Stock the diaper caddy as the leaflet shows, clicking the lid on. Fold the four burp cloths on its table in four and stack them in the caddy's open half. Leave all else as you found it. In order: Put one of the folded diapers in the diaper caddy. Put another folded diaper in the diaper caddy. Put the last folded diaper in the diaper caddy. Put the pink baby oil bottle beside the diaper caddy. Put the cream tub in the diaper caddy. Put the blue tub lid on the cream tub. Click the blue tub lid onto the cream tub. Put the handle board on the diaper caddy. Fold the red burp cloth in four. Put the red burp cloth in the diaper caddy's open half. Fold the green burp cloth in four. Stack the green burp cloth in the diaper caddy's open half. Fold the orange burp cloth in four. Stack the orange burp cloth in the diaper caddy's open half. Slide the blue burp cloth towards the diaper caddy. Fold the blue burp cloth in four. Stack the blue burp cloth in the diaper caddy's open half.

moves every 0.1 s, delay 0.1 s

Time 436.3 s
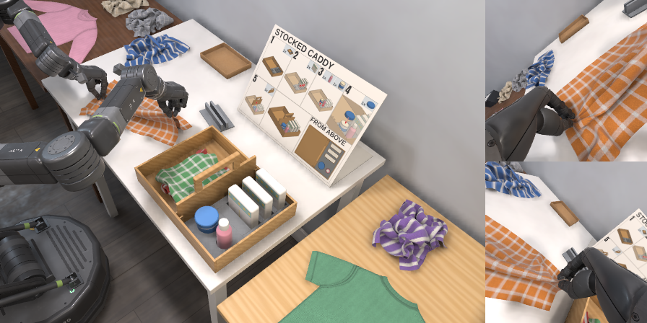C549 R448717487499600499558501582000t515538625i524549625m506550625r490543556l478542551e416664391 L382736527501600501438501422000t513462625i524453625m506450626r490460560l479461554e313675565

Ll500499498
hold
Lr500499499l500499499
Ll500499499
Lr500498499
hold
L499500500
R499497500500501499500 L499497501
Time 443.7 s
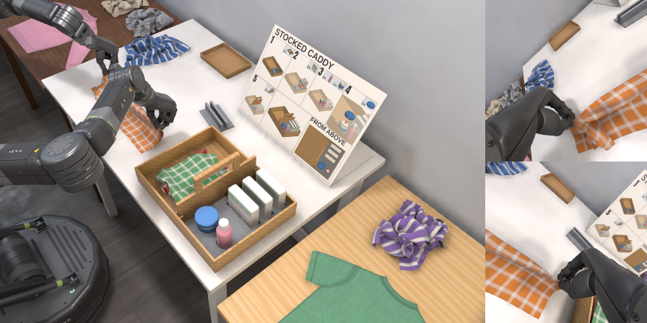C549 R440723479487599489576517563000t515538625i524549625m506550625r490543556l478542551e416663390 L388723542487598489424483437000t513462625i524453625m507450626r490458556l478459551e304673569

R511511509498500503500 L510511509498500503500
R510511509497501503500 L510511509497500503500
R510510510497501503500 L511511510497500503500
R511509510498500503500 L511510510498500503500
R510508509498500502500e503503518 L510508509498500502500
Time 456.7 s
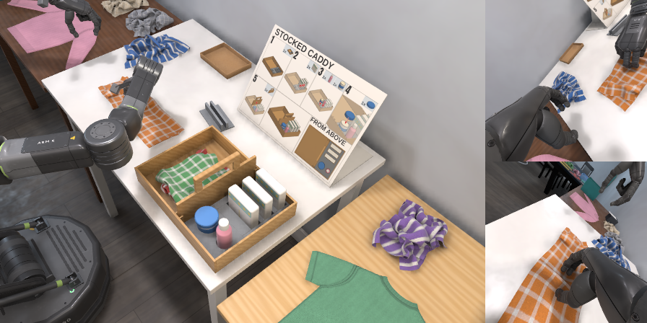C549 R414736515500600500436500577033t515521624i524569625m506569625r490540566l479539560e422685422 L367702569500600500406500467048t515485624i524421625m506422625r490460566l478461559e269674577

Rt500505500i500495500m500496500
Rt500506500i500495500m500496501
Rt500506500i500495500m500496501
Rt500506500i500494500m500495500
Rt500506500i500494500m500494500
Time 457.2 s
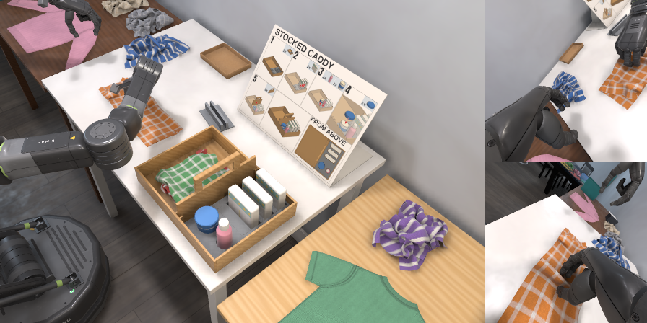C549 R414736515500600500436500577020t515527625i524562626m506563626r490540566l479539560e422685422 L367702569500600500406500467048t515485624i524421625m506422625r490460566l478461559e269674577

Rt500506500i500494500m500494500
Rt500507500i500494500m500495500
Rt500507500i500494500m500494500
Rt500508499i500493499m500494499
Rt501508499i499493498m500494499
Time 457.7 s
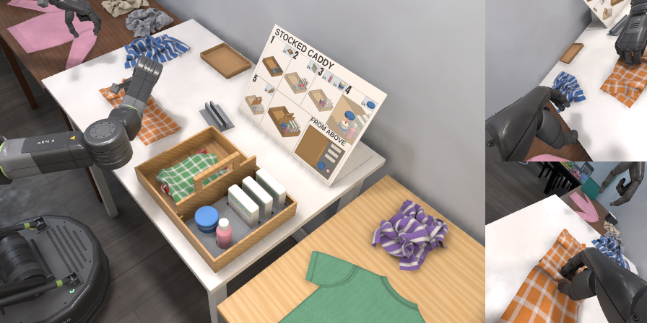C549 R414736515500600500436500577005t514535625i524554626m507555626r490540566l479539560e422685422 L367702569500600500406500467048t515485624i524421625m506422625r490460566l478461559e269674577

Rt501504499m500493499
hold
Rt501513496m499495497
Rt503528490i496490496m498490494r500501498l500500498
Rt505540481i494483492m497485489r500500497
Rt506542478i494481491m498482489l501500497
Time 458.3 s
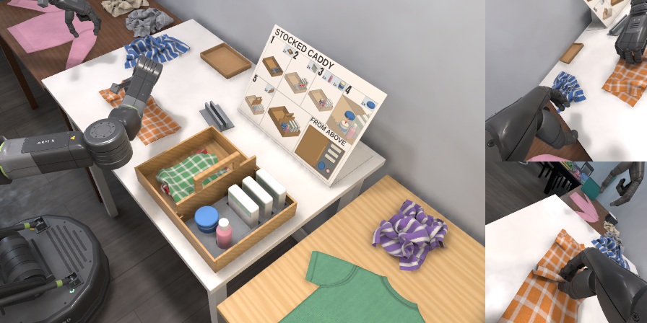C549 R414736515500600500436500577001t514535625i524551626m507551626r490540566l479539560e422685422 L367702569500600500406500467048t515485624i524421625m506422625r490460566l478461559e269674577

Rr500500497
Rr500500497l501500497
hold
Rr500500497l500500498
Rt506542478i494480490l500500498
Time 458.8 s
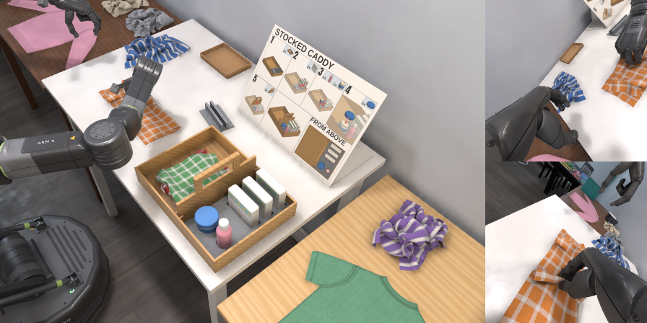C549 R414736515500600500436500577000t514537625i524551626m506552626r491540561l479539555e422685422 L367702569500600500406500467048t515485624i524421625m506422625r490460566l478461559e269674577

Rr499500497l500500498
Rm498481488r499501498l500501498
Rl500501498
Rr500501499
Rr500501499l500501499
R499500499r500501499l500501499
R499498499
R499493499r500502499
R499487499
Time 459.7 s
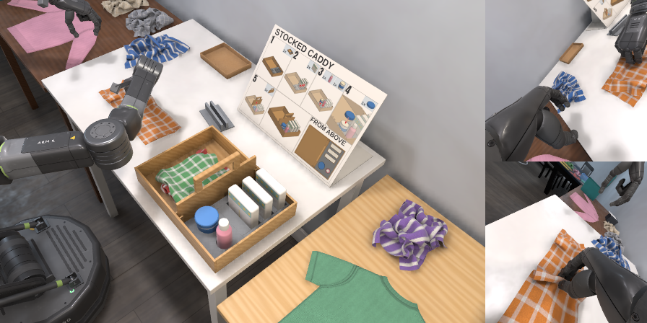C549 R414736515500600500436500577000t514537625i524551626m507552626r490542556l478541551e422685422 L367703569500600500406500467048t515485624i524421625m506422625r490460566l478461559e269674577

R500481499
R500478499e498488501
R500477500
R499476500
R499476499
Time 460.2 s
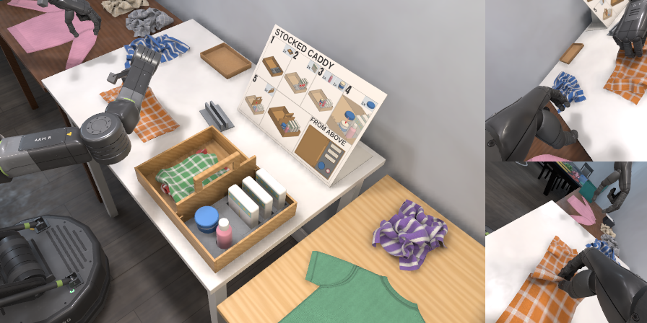C549 R414726515500600500436500577000t514537625i524551626m507552626r490543556l478541551e422680422 L367702569500600500406500467048t515485624i524421625m506422625r490460566l478461559e269674577

R500475499500501500500
R500475499
R499475499
R499475499e497486504
R500476500
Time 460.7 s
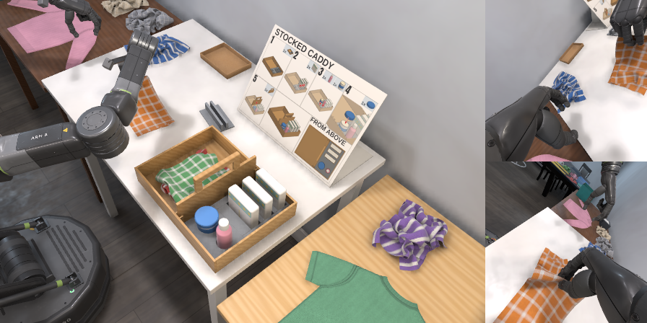C549 R414714515500600500436500577000t514537625i524551626m507552626r490543556l478541551e421675422 L367702569500600500406500467048t515485624i524421625m506422625r490460566l478461559e269674577

R500476500
R499476499
R500476499
R500475499
R500476499
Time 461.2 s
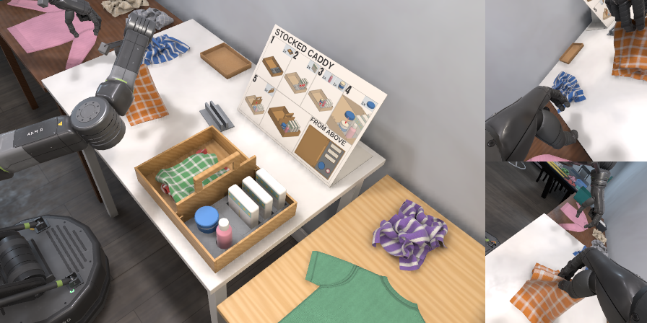C549 R414702515500600500436500577000t514537625i524551626m507552626r490543556l478541551e419670424 L367702569500600500406500467048t515485624i524421625m506422625r490460566l478461559e269674577

R500476499500501500500
R501476498500503500500e496487502
R502476497500504500500e495486501
R503475497500505500500
R504477497500507500500
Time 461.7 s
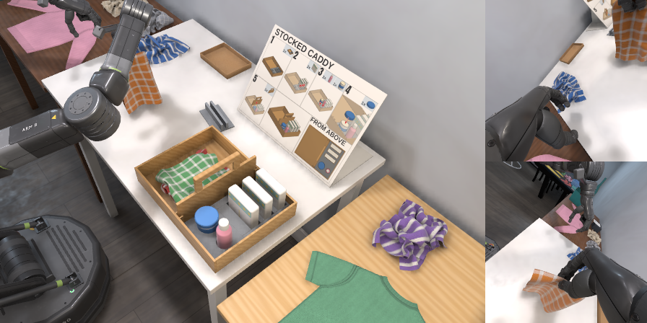C549 R415690514500600500440500580000t514537625i524551626m507552626r490543556l478541551e417664425 L367702569500600500406500467048t515485624i524421625m506422625r490460566l478461559e269674577

R505476497500507500500
R505477496500507500500
R504478496500507500500
R504480496500507500500
R503485497500505500500
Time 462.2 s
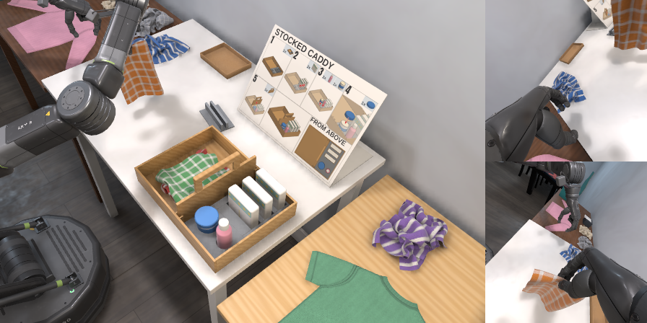C549 R418679513500600500450500587000t514537625i524551626m507552626r490543556l478541551e415659424 L367702569500600500406500467048t515485624i524421625m506422625r490460566l478461559e269674577

R502489498500504500500
R501493498
hold
hold
hold
